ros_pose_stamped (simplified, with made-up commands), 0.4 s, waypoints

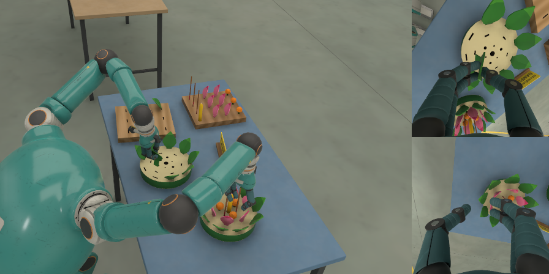R 458 -402 1027, 0 -1 -100, 0 100 -1, 34, tips 0 -26 146, 12 25 147, -12 25 147. L 418 28 921, 27 11 -96, 88 39 29, 0, tips 0 7 145, 12 -7 147, -12 -7 146. Base. Camera -216 -983 2024, 50 57 -65, 79 -61 8
right_pose: {position: {x: 0.4580, y: -0.4017, z: 1.0272}, orientation: {x: -0.001, y: -1.000, z: 0.004, w: 0.001}}
right_gripper: {position: 0.0338}
right_thumb: {thumb_x: 0.0000, thumb_y: -0.0260, thumb_z: 0.1457}
right_index: {index_x: 0.0115, index_y: 0.0249, index_z: 0.1467}
right_middle: {middle_x: -0.0115, middle_y: 0.0249, middle_z: 0.1467}
left_pose: {position: {x: 0.4176, y: 0.0276, z: 0.9213}, orientation: {x: 0.541, y: 0.828, z: 0.122, w: 0.085}}
left_gripper: {position: 0.0000}
left_thumb: {thumb_x: 0.0000, thumb_y: 0.0066, thumb_z: 0.1451}
left_index: {index_x: 0.0115, index_y: -0.0068, index_z: 0.1465}
left_middle: {middle_x: -0.0115, middle_y: -0.0075, middle_z: 0.1463}
base: {forward: 0.0000, left: 0.0000, turn_left: 0.000}

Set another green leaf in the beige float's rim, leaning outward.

right_pose: {position: {x: 0.4582, y: -0.4013, z: 1.0273}, orientation: {x: -0.001, y: -1.000, z: 0.003, w: 0.001}}
right_gripper: {position: 0.0335}
right_thumb: {thumb_x: 0.0000, thumb_y: -0.0259, thumb_z: 0.1458}
right_index: {index_x: 0.0115, index_y: 0.0247, index_z: 0.1467}
right_middle: {middle_x: -0.0115, middle_y: 0.0247, middle_z: 0.1467}
left_pose: {position: {x: 0.4040, y: 0.0068, z: 0.8920}, orientation: {x: 0.503, y: 0.853, z: 0.122, w: 0.068}}
left_thumb: {thumb_x: 0.0000, thumb_y: -0.0031, thumb_z: 0.1395}
left_index: {index_x: 0.0115, index_y: 0.0015, index_z: 0.1427}
left_middle: {middle_x: -0.0115, middle_y: -0.0005, middle_z: 0.1437}
base: {forward: -0.0001, left: 0.0000, turn_left: 0.000}
